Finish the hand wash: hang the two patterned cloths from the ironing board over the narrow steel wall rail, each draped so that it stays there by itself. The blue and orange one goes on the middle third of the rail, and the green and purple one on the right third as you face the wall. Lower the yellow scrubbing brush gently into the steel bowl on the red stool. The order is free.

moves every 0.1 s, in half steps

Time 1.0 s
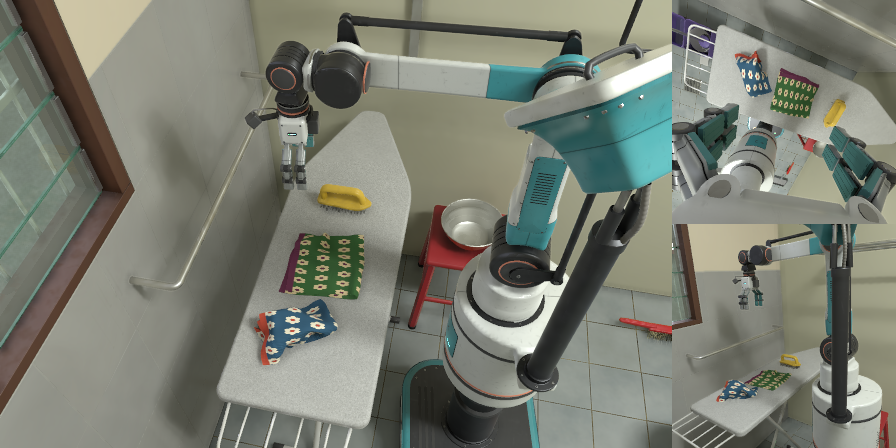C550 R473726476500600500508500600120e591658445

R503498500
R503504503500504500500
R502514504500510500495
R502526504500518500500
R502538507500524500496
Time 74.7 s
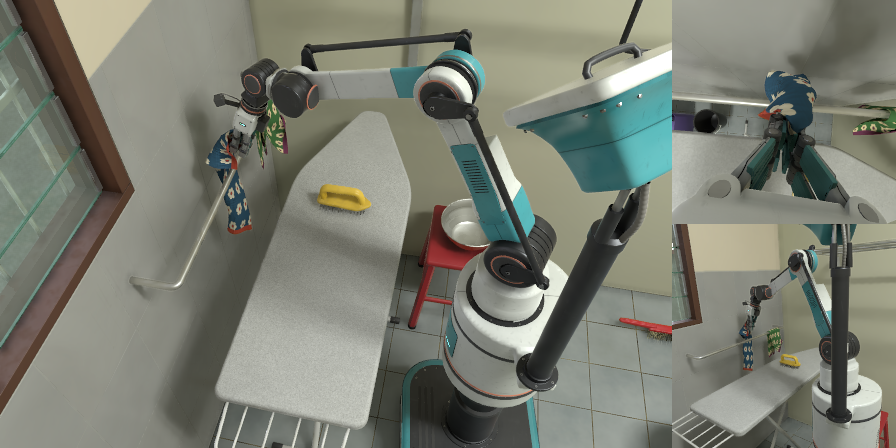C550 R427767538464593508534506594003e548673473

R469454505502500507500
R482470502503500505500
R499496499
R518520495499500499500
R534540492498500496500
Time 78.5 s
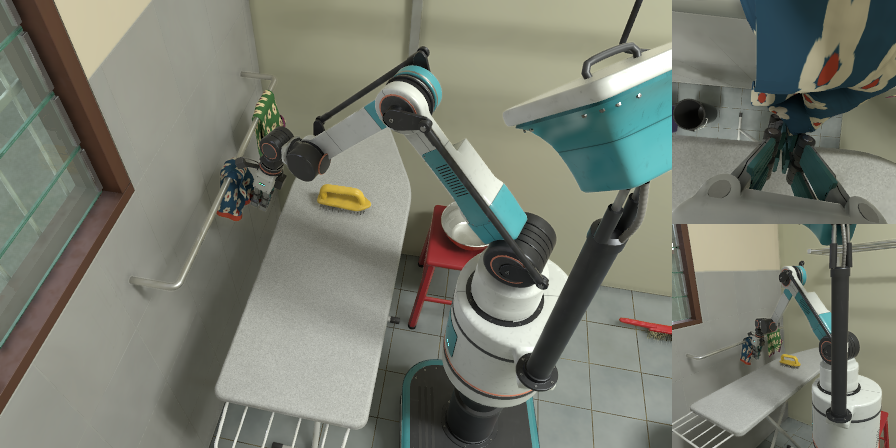C550 R435820536470595507535504594003e531689484

R511496497500500500540
R511498497500500500540
R512498495500500500523
R514496496
R521490495
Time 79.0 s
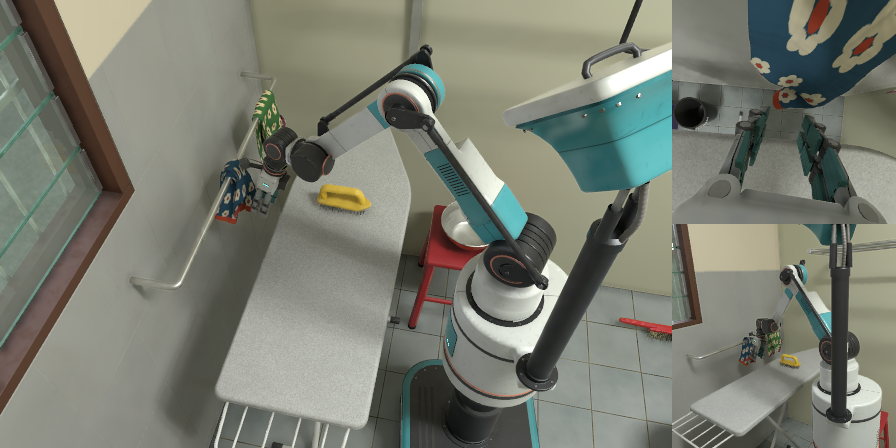C550 R438820536470595507535504594050e533688483

R531484493
R543478490
R552474490
R556472491500498497500
R558472495498496493505
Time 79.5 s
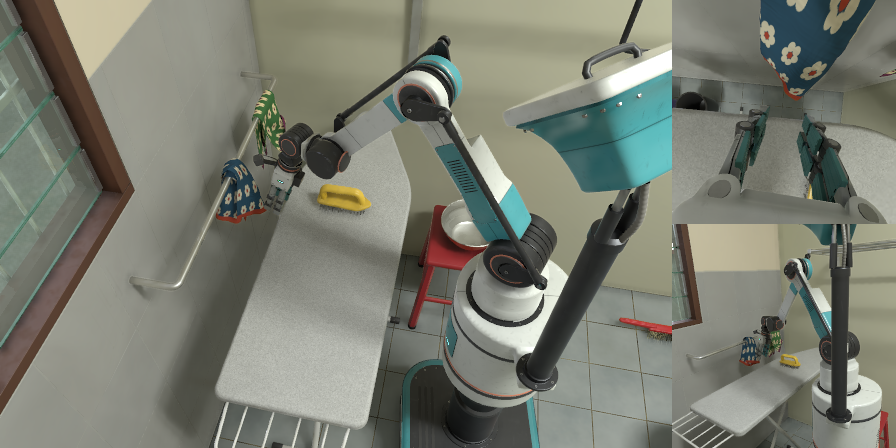C550 R450815534471595506534504594050e540681481

R562470502498496487500
R566468508499494483509
R564466509497490479500
R563468513496490475504
R566470519496490475500
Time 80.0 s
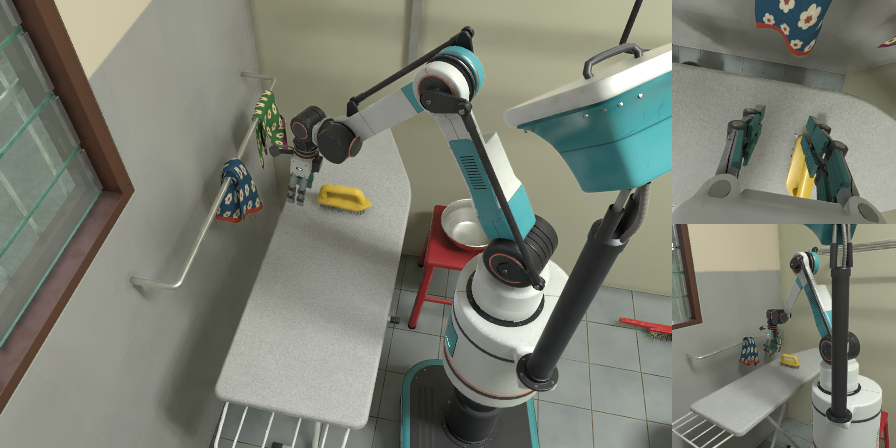C550 R467807536487599502528502596064e549675479

R571474520497492479500
R575480518498494485500
R573486517499496489500
R569492519
R563496516500498497500
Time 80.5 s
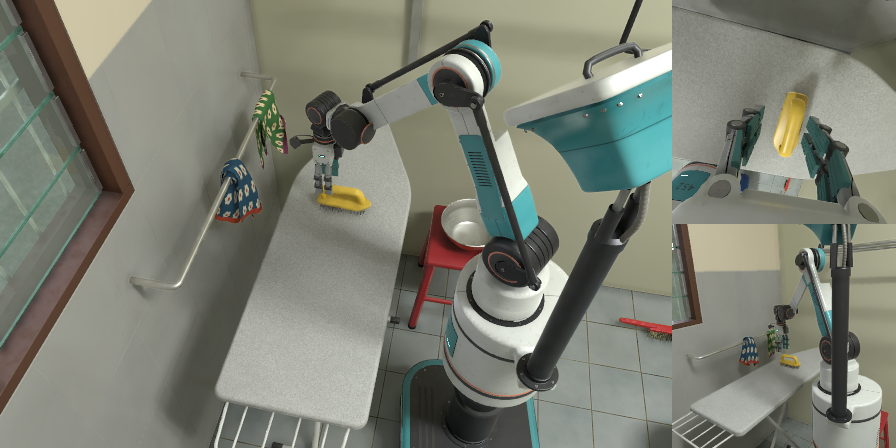C550 R486803542499600500523500597063e556672479

R549498511
R533500505
R517498502
hold
hold
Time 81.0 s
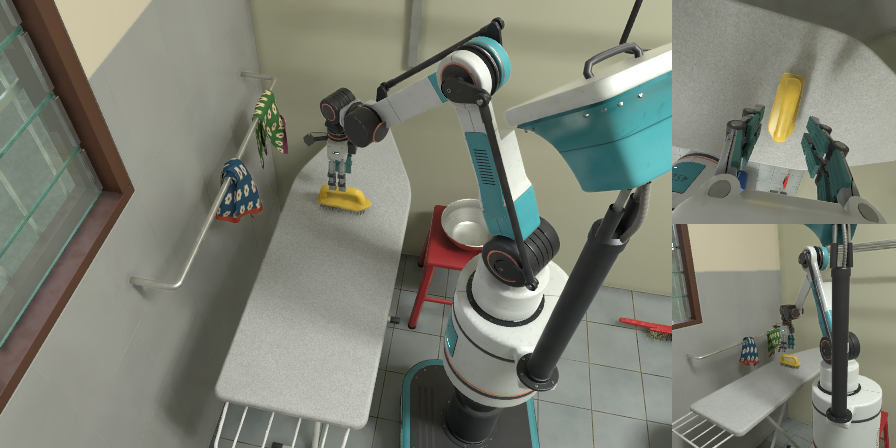C550 R494803544500600500523500597063e559670479

hold
hold
hold
hold
hold
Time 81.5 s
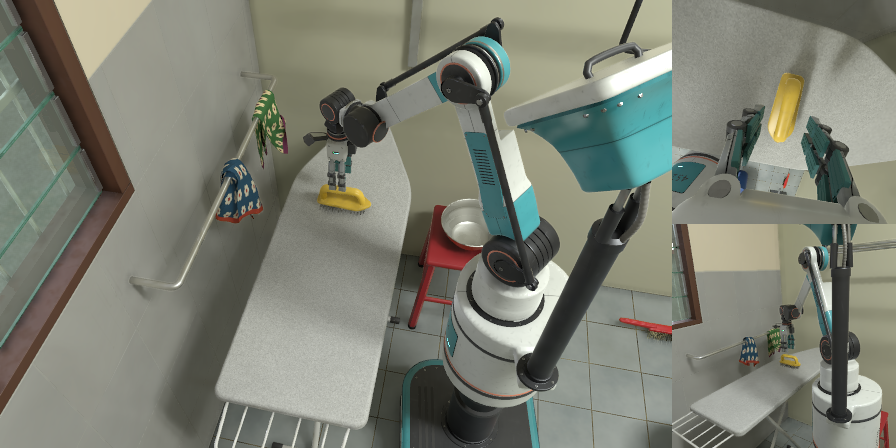C550 R494803544500600500523500597063e559671479

R501500499500500500497
R503510500
R503524500500500500493
R504534501
R507538501500498500495
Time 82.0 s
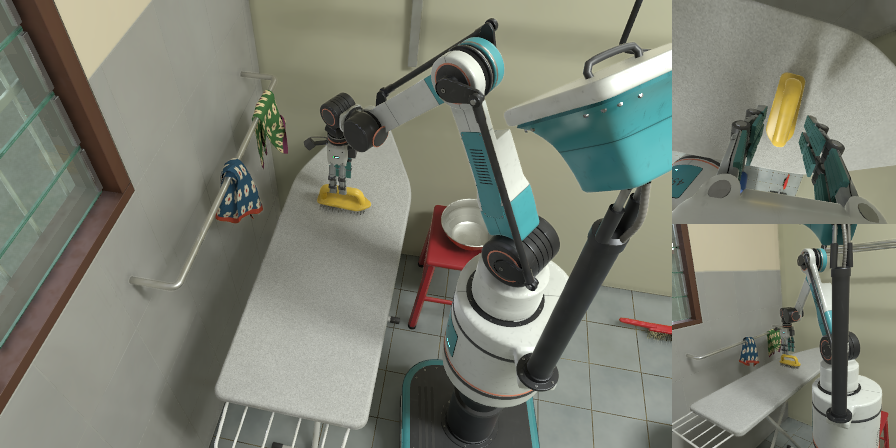C550 R494809545500600500523500597056e557673482

R507540501
R504538501
R504532501501500499497
R503522500
R503510497500498500500
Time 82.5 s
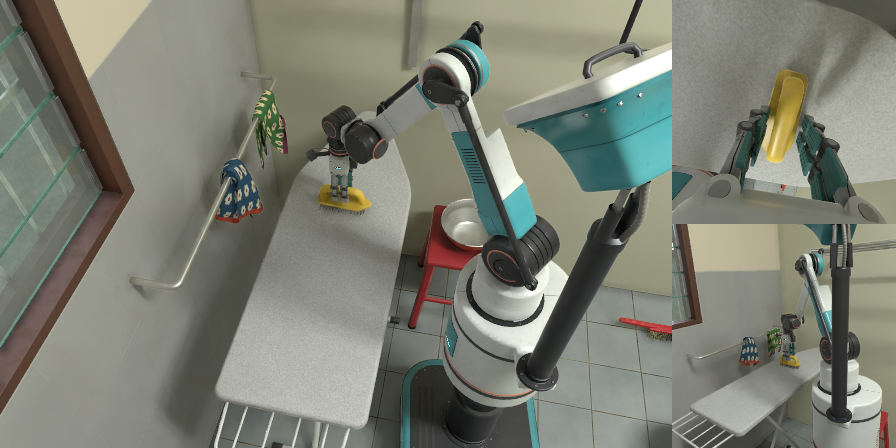C550 R495819545501600500522500598048e552677487

hold
hold
R501496499501500501460
R501496499501500501460
R501498499500500500463
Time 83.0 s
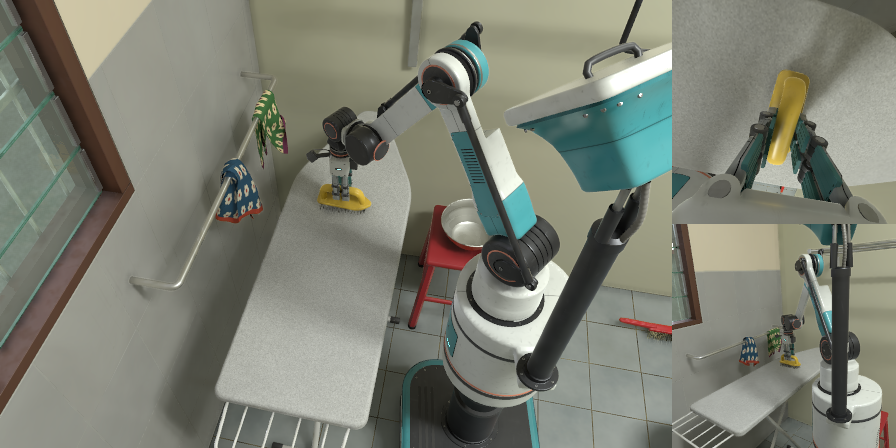C550 R495819545500600500521500598025e552677487

R501498499
hold
hold
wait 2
R501478499
R503458500
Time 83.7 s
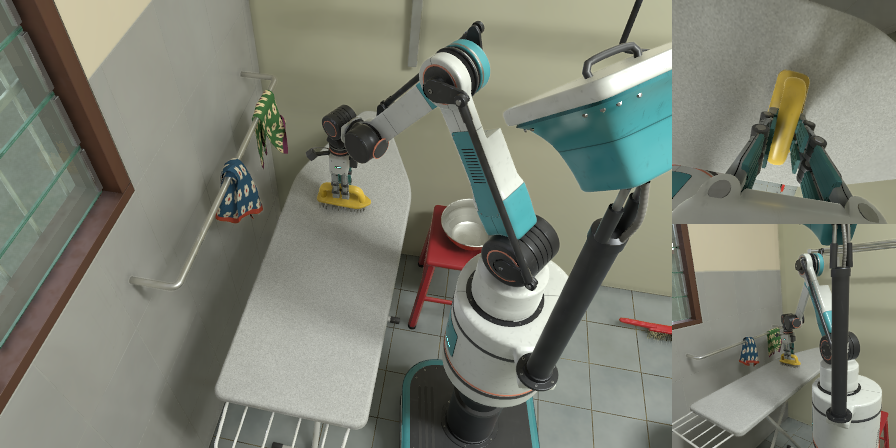C550 R495817546500600500521500598025e552677486

R508440500
R517428502
R538430512
R559442524
R580466534
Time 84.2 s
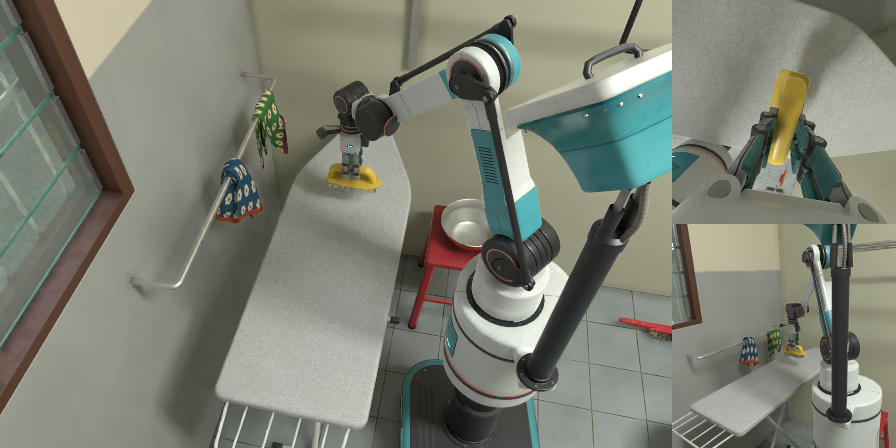C550 R505800550500600500521500598025e564669479

R591486539
R599496543
R602500542
R600500541
R600500541
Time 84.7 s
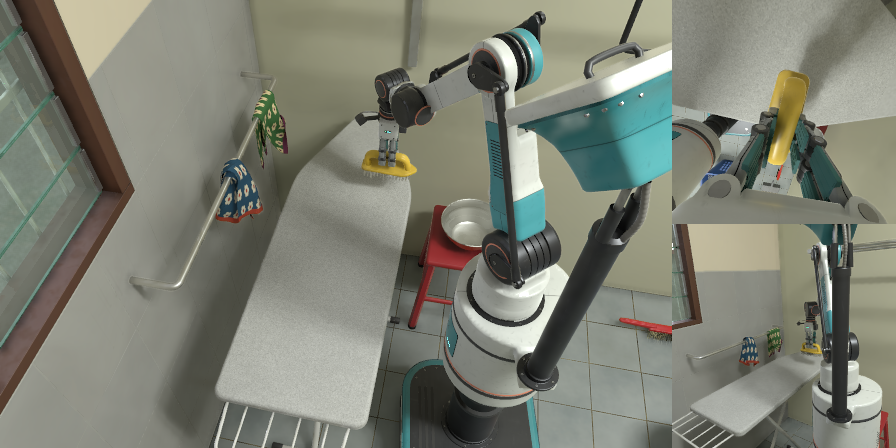C550 R532800562500600500521500598025e574667481

R600500541
R600502541
R602502542
R602502542
R599506543
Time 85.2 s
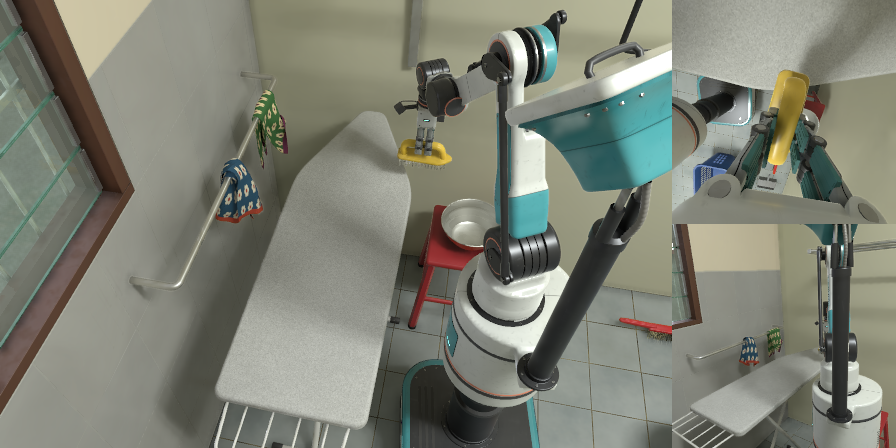C550 R556801572500600500521500598025e582668485

R597514541
R597524541
R594532541
R589544539
R584554535
